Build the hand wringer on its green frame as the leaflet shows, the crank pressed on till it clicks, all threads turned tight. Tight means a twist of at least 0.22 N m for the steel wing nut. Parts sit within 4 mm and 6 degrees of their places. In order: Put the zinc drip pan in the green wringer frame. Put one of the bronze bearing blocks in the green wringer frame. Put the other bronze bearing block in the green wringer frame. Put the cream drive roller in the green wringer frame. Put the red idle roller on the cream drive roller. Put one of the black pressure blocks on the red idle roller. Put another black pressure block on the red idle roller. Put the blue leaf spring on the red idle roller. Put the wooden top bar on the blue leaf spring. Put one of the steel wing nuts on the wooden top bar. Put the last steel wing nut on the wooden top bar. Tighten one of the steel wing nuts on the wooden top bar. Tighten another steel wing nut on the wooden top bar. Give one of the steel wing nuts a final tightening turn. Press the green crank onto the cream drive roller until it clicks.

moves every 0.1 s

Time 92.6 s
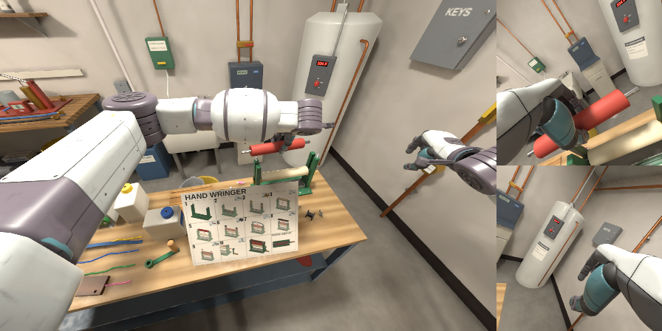C544 R641594359519588543535453581023t522528653i522589655m509554592e662594211 L534607394491598515528517406039t522471653i534412655m509412655e433553348

L534527499501505499500e526515501
L520529502501505498500e512516499
L507524503501504497500e500513499
L500514501e496508499
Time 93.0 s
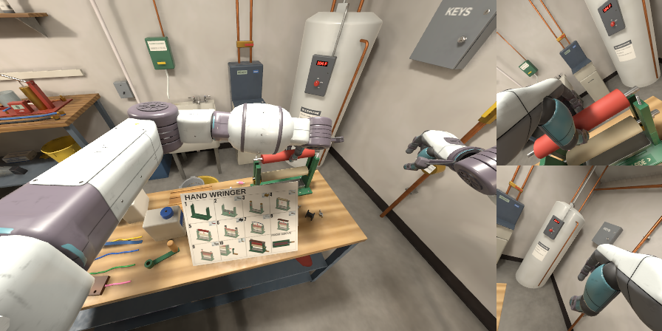C544 R641593359519588543535453581023t522528653i522589655m509554592e661594211 L545619394494598516522517404039t522471653i534412655m509412655e441559348

L498503500500501499500e497502500
Le498498500
hold
Lt502464488
